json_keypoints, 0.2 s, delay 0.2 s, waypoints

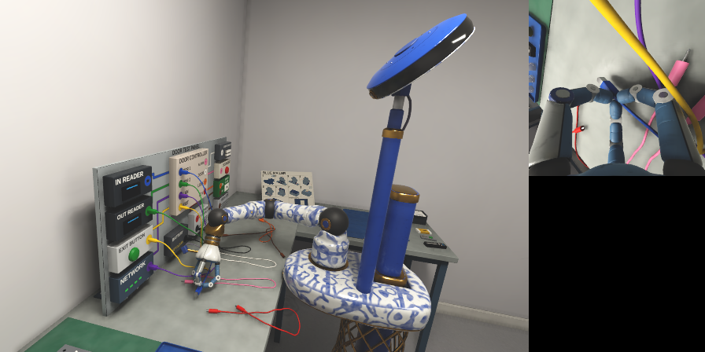R 496 250 26, 0 53 -85, -2 -85 -53, 6, tips 0 -15 131, 9 4 133, -8 3 133. Base. Camera 137 1055 663, 19 -95 -24, -97 -22 8
{"arm": {"points": [495.4, 186.3, 128.1, 495.9, 260.9, 33.1, 495.3, 238.4, 19.2], "thumb": [0.0, -15.0, 131.0], "index": [9.0, 3.6, 133.0], "middle": [-8.4, 3.1, 133.0]}, "base": [0.0, 0.0, 0.000]}

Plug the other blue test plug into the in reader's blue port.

{"arm": {"points": [495.5, 186.0, 139.4, 495.3, 258.0, 43.0, 494.8, 241.1, 32.4], "thumb": [0.0, -11.5, 129.3], "index": [-0.5, -0.3, 126.5], "middle": [1.1, -0.9, 126.5]}, "base": [-0.1, 0.0, 0.000]}
